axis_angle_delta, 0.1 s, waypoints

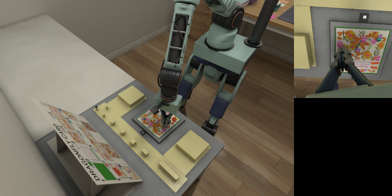R 508 19 31, 0 0 -100, 20 -98 0, 0. Base. Camera 967 293 778, -52 -43 -74, -64 77 0

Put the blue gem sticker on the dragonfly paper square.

position: 1.1 -2.8 2.6; rotation: 0.16 0.97 -0.16 0.1; gripper: 2.4
base: 0.0 0.0 0.0
